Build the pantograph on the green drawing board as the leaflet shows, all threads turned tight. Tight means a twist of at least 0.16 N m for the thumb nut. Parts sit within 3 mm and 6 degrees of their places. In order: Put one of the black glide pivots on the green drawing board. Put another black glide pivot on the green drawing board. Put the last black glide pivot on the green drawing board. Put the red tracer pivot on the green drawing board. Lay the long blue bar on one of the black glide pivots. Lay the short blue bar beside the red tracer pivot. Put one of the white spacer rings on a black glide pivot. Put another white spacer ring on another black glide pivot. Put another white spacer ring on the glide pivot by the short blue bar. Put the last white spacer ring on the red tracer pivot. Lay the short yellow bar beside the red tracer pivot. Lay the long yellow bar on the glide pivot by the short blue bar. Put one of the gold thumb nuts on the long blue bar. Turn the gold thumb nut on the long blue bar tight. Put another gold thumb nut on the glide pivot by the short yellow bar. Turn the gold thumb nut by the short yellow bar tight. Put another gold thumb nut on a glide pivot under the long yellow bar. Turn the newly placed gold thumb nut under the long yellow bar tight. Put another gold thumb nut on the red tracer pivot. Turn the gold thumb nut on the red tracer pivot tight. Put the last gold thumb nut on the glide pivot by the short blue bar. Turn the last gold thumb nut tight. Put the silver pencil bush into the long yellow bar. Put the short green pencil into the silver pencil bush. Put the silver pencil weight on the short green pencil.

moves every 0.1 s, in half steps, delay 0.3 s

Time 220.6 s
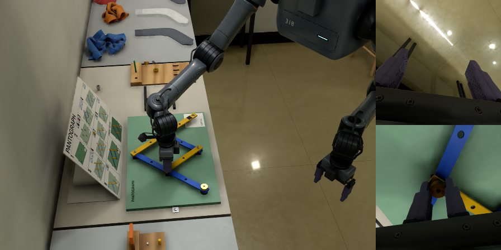C543 R482793509500600500511500599024e521714577 L621776469500600500565500424094e675727541

R498500500500602500500
R498500500500602500500
R500500500498602502500
R500500500500602502500
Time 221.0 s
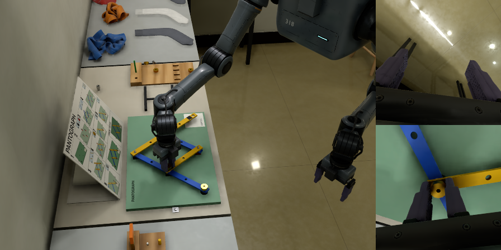C543 R482793509500600500579500561024e529720578 L621776469500600500565500424094e675727541

R498500500500602500500
R498502500500602500500
R498500500500602502500
R498500500500602502500
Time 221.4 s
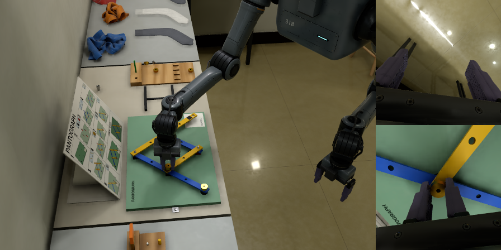C543 R482793509500600500599500486024e536724578 L621776469500600500565500424094e675727541

R500500500500602502500
R498500500500602500500
R498502500500602500500
R498502500502602500500
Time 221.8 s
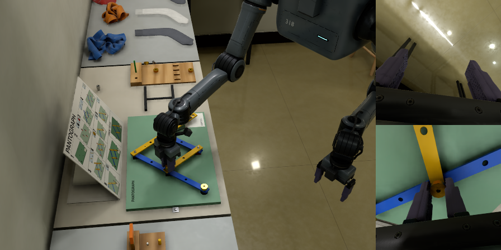C543 R482793509500600500559499419024e541725577 L621776469500600500565500424094e675727541

R500500500502602500500
R500500500500602502500
R500500500500602502500
R498500500502604500500
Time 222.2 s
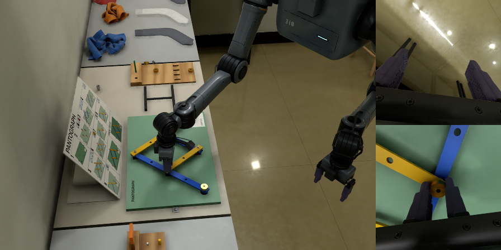C543 R482793509501600500483500401024e543724574 L621776469500600500565500424094e675727541

R498500500502602500500
R498500500500602500500
R498500500500602500500
R498502500500602500500
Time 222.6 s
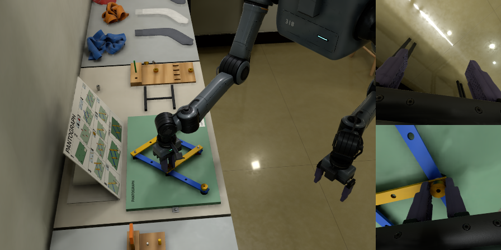C543 R482793509500600500417500444024e544722568 L621776469500600500565500424094e675727541

R498502500500602500500
R498502500502602502500
R498502500502578502500
R498502500500536500500
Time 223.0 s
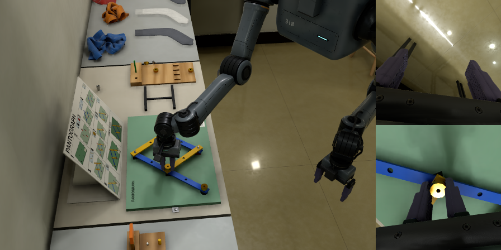C543 R482793509500600499402501520024e544716560 L621776469500600500565500424094e675727541

hold
hold
hold
R498502500500498502510
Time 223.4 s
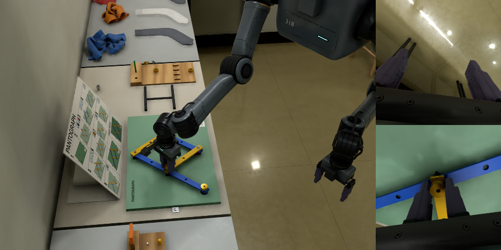C543 R482793509500600500428500569024e544712554 L621776469500600500565500424094e675727541

hold
hold
hold
hold
hold
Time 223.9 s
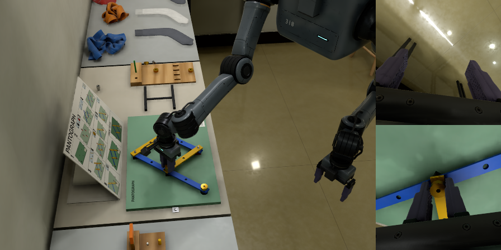C543 R482793509500600500428500570030e544712554 L621776469500600500565500424094e675727541

R500498500500474500500
R500498500500430500500e501520524
R500500500500402500500
R502502502500392500500
R500500500500392500500
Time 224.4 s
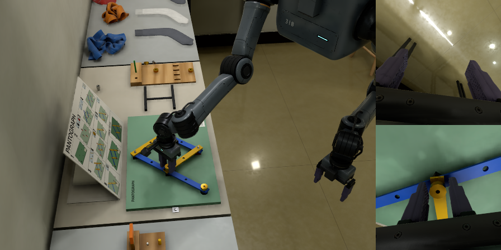C543 R482793509500600500423500563034e544712554 L620776469500600500565500424094e675727541

R500500498500392498500
R500500500500392498500e499526542
R500500502498394500500
R502502502498394500500
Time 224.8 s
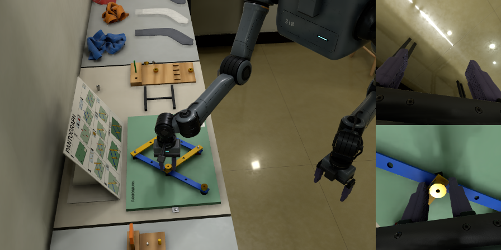C543 R482793509499600500401499489034e544718562 L621776469500600500565500424094e675727541

R502500500500392500500
R500500500500392500500
R498500500500394500500
R500500502500394498500
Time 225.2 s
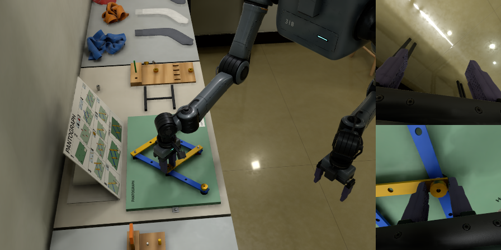C543 R482793509500600500442500418034e543723570 L621776470500600500565500424094e675727541

R500500502500394498500
R498500500498394500500
R500500500498392500500
R500500500500392500500
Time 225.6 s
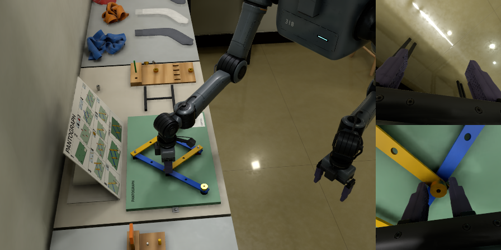C543 R482793509500600500522501402034e542725575 L620776469500600500565500424094e675727541

R498500500500394500500
R498498500500394500500
R498500500500394500500
R498500498500392500500
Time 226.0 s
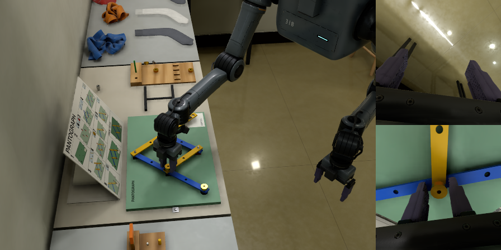C543 R482793509499600500587501451034e539725578 L621776469500600500565500424094e675727541

R500500498502392498500
R500498500502394500500
R500498500500394500500
R500500500500392498500
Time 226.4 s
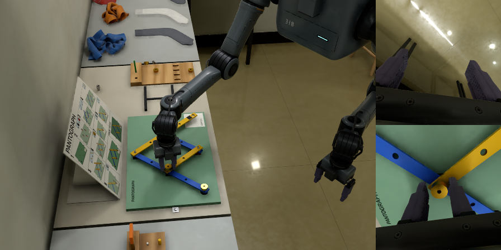C543 R482793509499600500595501532034e534723579 L620776469500600500565500424094e675727541

R500500498500394498500
R498500498500394500500
R500500500500392500500
R500500500500394498500
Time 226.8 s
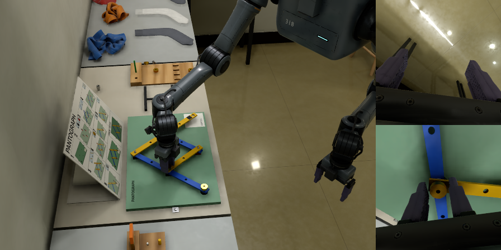C543 R482793509500600500539500592034e525717578 L621776469500600500565500424094e675727541

R500498500500394500500
R500498498500418500500
R500500500500462498500
hold
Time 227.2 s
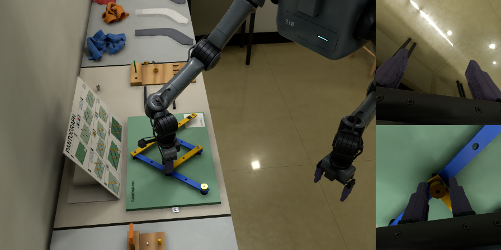C543 R482793509500600500458500591034e517711577 L621776469500600500565500424094e675727541

hold
hold
R500500498500502500466
hold
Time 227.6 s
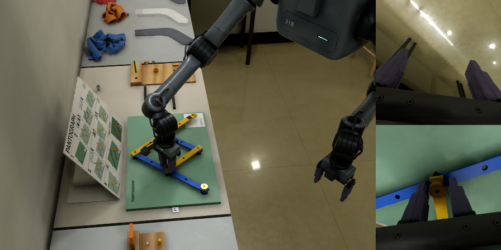C543 R481793509500600500427500569034e514708576 L620776469500600500565500424094e675727541

hold
hold
hold
hold
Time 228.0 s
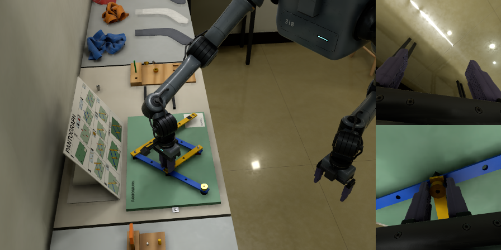C543 R481793509500600500428500569025e514708576 L620776469500600500565500424094e675727541

R500500500500524500500
R500500500500568500500
R500500502500598502500e527526507
R500500500500608500500
R500500500500608500500
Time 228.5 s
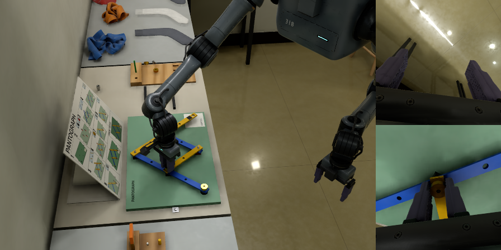C543 R482793509500600500434501575024e514708576 L620776469500600500565500424094e675727541

R498500500500606500500e539532505
R498500500500606500500
R500500500500608500500
R500500500500608502500
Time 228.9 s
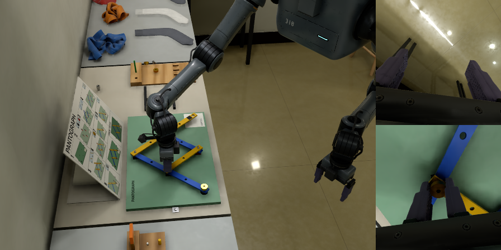C543 R482793509500600500507500600024e520714577 L620776469500600500565500424094e675726541

R500500500500606502500
R498500500498606502500
R498500500498606500500
R498500500500606500500
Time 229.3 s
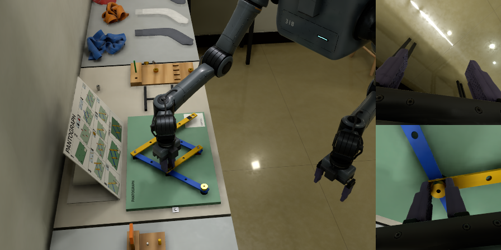C543 R482793509500600500579500562024e529720578 L621776469500600500565500424094e675727541

R498500500500606502500
R500500500500606502500
R500500500500606502500
R498500498500608500500
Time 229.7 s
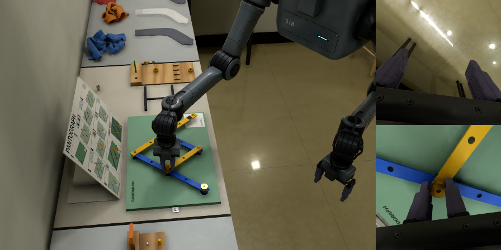C543 R482793509501600500599499483024e537724578 L621776469500600500565500424094e675727541

R498500500500608500500
R498500500500606500500
R498500500500606502500
R498500500502606500500
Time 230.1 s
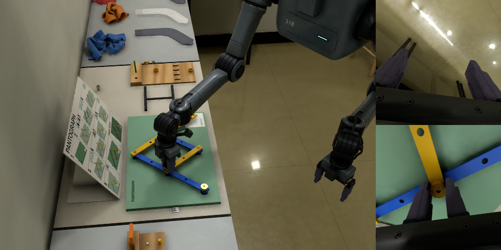C543 R482793509500600500554500416024e541725577 L621776469500600500565500424094e675727541

R498500500502606500500
R498500500502606502500
R498500500500608500500
R498500500498610500500
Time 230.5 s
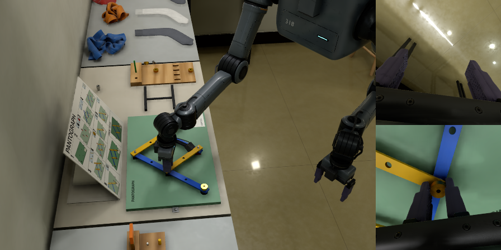C543 R482793509500600499474500403024e543724573 L621776469500600500565500424094e675727541

R500500498500610500500
R500500498502608500500
R498500496500608502500
R498500498500582502500
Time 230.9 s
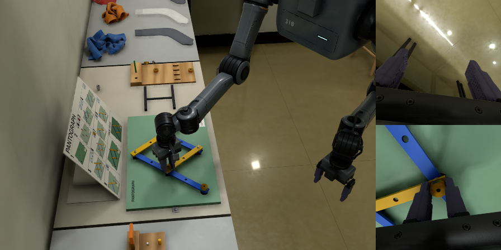C543 R482793509500600499411500454024e544721566 L620776469500600500565500424094e675727541

R498500500500538500500
R498500500502510500500
hold
hold
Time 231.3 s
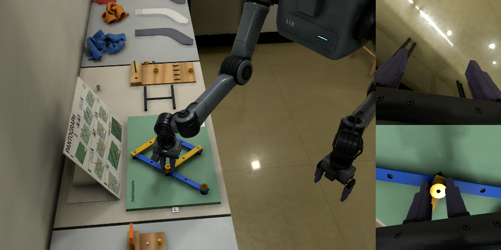C543 R482794509500600499404500527024e544715558 L621776469500600500565500424094e675727541

hold
R498500500500528502500
R498500500500554502500
R498500500500538500500
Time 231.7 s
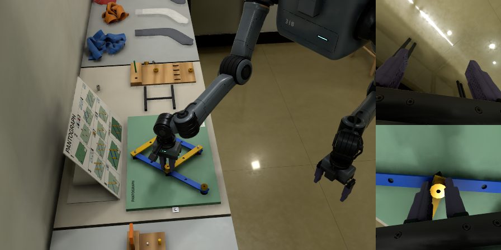C543 R482794509500600500405500531023e544715557 L621776469500600500565500424094e675727541

R498500502500516500500
hold
hold
R500500502500504500512
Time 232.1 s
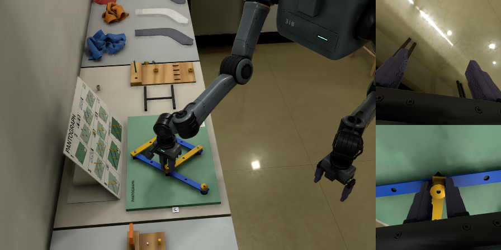C543 R482794509500600500415500553024e544713555 L621776469500600500565500424094e675727541

hold
hold
hold
hold
hold
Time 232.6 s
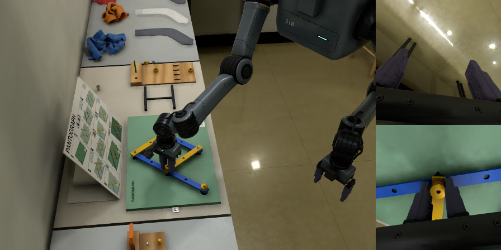C543 R482794509500600500416501554025e544713555 L620776469500600500565500424094e675727541

R500486498e499504506
R498460500e496512517
R499456526498488502500e498536549
R504476564497468504500e508568600
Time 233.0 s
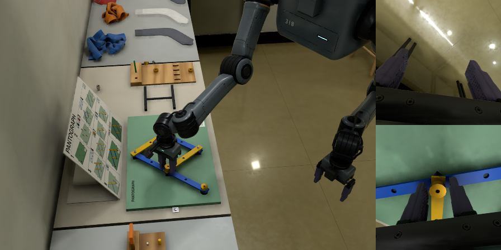C543 R482793509500600500416500555036e544713555 L620776469500600500565500424094e675727541

R512494595497454506500e518576631
R513500607497448506500e528562628
R509500606497448506500e534548615
R505500604499450508500
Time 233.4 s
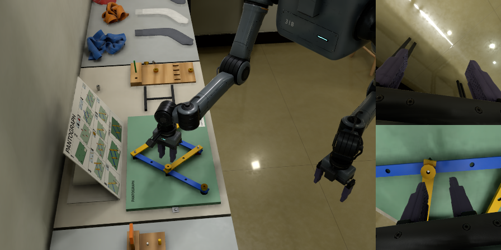C543 R482786518497600498409498541036e544721567 L620776469500600500565500424094e675727541

R503502606501450510500
R503502606503452510500
R503502606505452507500
R501500607505452507500
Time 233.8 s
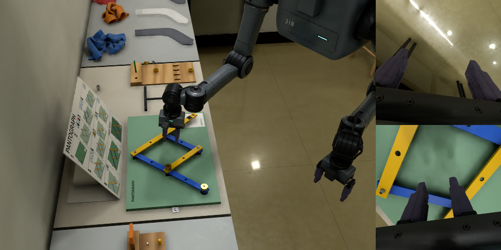C543 R484786542492600494400492503036e551732593 L620776469500600500565500424094e675727541

R501500607507452507500
R503502606509454507500
R503500604511454507500
R503500604511452507500
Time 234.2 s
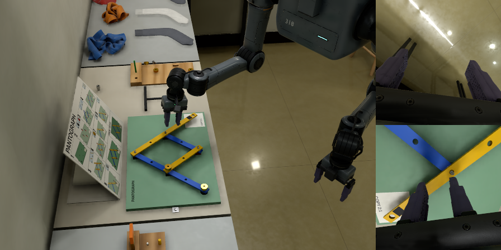C543 R484786566488599494407487466036e564735608 L620776469500600500565500424094e675727541

R501500607513452505500
R505502606512454503500
R505500608512454503500
R507500606514452500500
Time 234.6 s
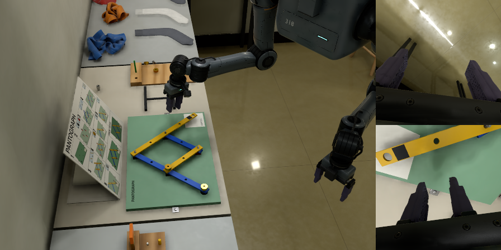C543 R485786589485599496427486434036e577735611 L620776469500600500565500424094e675727541

R507500606514450498500
R507500608514450496500
R511500603514450496500
R513500605513450494500
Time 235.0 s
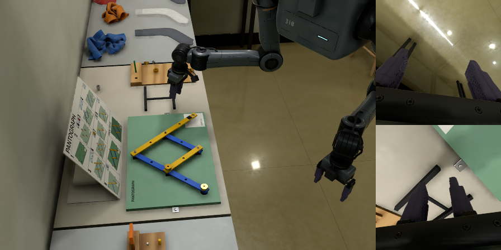C543 R486786613485599501456494410036e583734607 L621776469500600500565500424094e675727541

R517500605511448493500
R519500605509446491500
R522500602507444491500
R527500604505444489500
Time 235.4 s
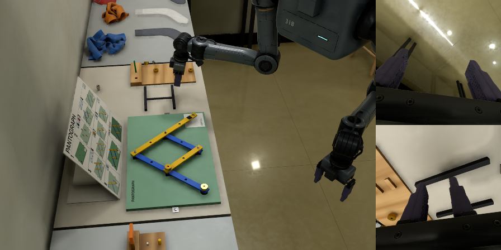C543 R488786637488599504494504400036e581734603 L621776469500600500565500424094e675727541

R532500599503442490500
R536498596501440490500
R539502588499442490500
R542510578497446490500
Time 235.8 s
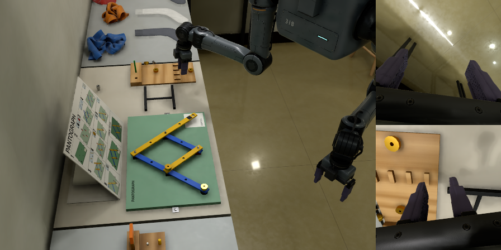C543 R494786660493600504537506407036e571735603 L620776469500600500565500424094e675727541

R533522556497460492500
R515536524498482496500
R504534503
R500518498
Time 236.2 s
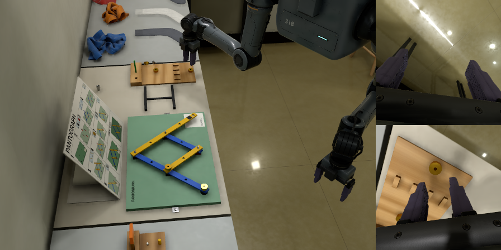C543 R503788679499600500573501431036e561735610 L620776469500600500565500424094e675727541

hold
hold
R500500500
hold
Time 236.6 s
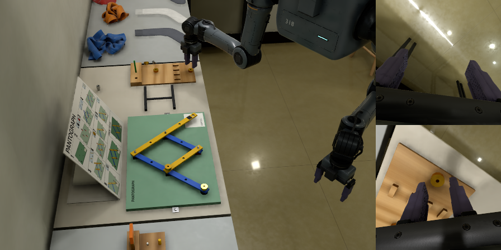C543 R504793680500600499576499435036e561735613 L621776469500600500565500424094e675727541

hold
R500508500502512500500
R498516500502526500500
R500522498500532500500
R500526500500530500500
R500530500500518500500
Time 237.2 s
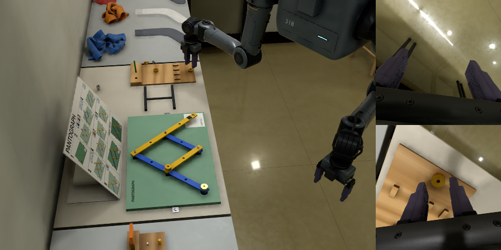C543 R503794681500600500573500432036e562735613 L620776469500600500565500424094e675727541

R498528500
R498516500500502502500
R500504500
R500500500500500500500
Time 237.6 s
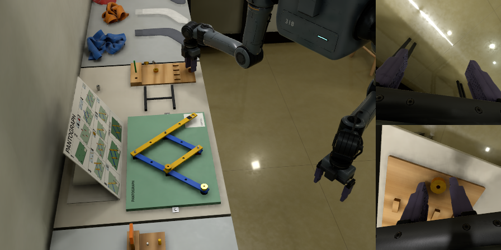C543 R503800680500600500558500418036e564735615 L620776469500600500565500424094e675727541

hold
R500498500500500500464
hold
hold
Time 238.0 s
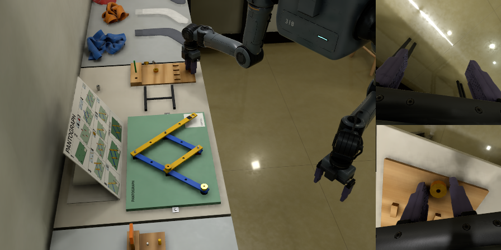C543 R503802680500600500557500418036e564735615 L620776469500600500565500424094e675727541

hold
hold
hold
R500496500
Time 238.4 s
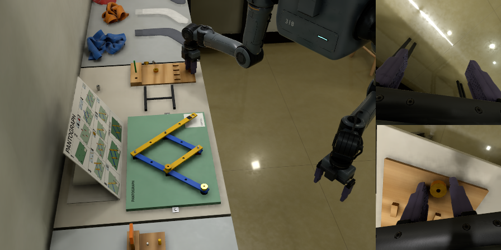C543 R503802680500600500557500418032e564735615 L620776469500600500565500424094e675727541

R500474500
R498450496500494500500
R492436481500474500500
R488434465500454500500
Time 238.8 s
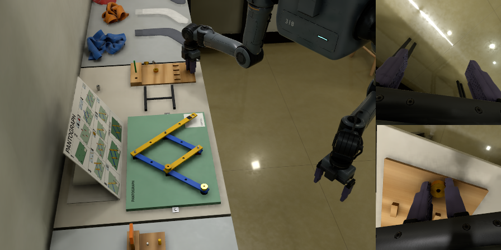C543 R503801680500600500557500418024e564735615 L620776469500600500565500424094e675727541

R485452456500442498500
R482470454500436498500
R482482450500436500500
R482490448498436500500
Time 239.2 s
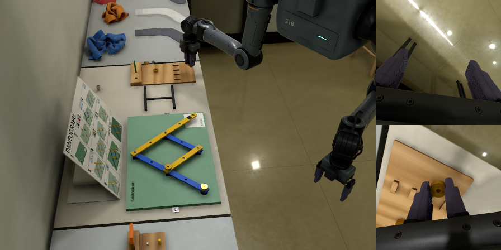C543 R502788676499600500572501430024e562735610 L620776469500600500565500424094e675727541

R479496446498434500500
R480498448500434500500
R479498446500436500500
R479500444500436500500
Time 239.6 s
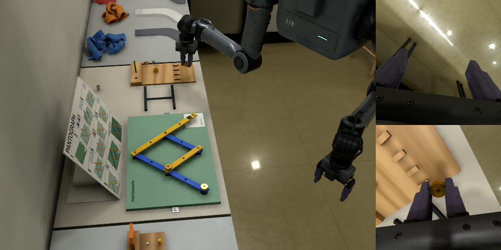C543 R498784665500600500596500473024e560735603 L621776469500600500565500424094e675727541

R479500442500434500500
R479500440500434500500
R476500438498436500500
R476500438498436498500
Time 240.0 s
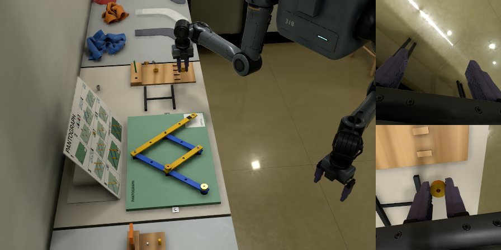C543 R493783653500600501597500524024e560734599 L620776469500600500565500424094e675727541

R474500435500436498500
R474500433500436500500
R475500430498434500500
R473500427498436500500
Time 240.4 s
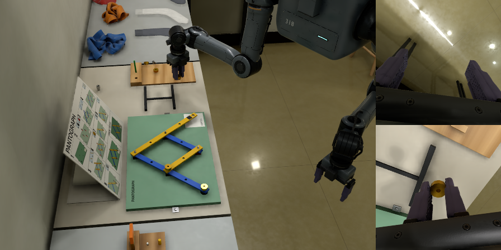C543 R488783639500600500573500569024e559734595 L621776469500600500565500424094e675727541

R471500423500436500500
R470500421500434500500
R468500417498436500500e490498497
R465500410498436500500e490498503
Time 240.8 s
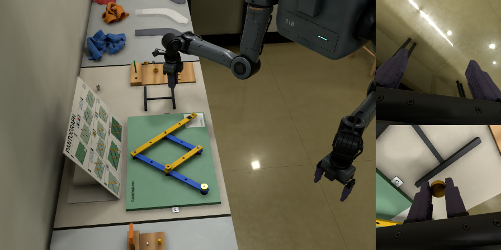C543 R482783623500600500530500595024e557733592 L621776469500600500565500424094e675727541

R466500405500438500500
R464500402500440500500
R462498400498442500500
R462498402498448500500e460492503
